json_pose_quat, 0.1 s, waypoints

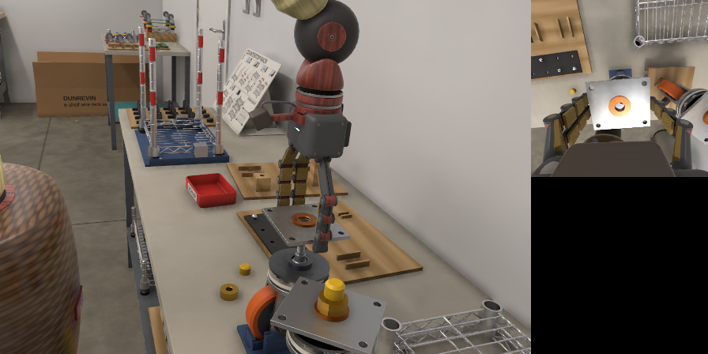R 542 -69 208, 0 0 -100, 10 -100 0, 110. Base. Camera 337 -684 542, 20 90 -38, 98 -19 7
{"arm": {"position": [0.542, -0.069, 0.208], "rotation": [0.002, -0.999, -0.050, 0.000], "gripper": 0.110}, "base": [0.000, 0.000, 0.000]}

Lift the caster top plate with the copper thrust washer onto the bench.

{"arm": {"position": [0.556, -0.044, 0.220], "gripper": 0.101}, "base": [0.001, 0.000, 0.000]}
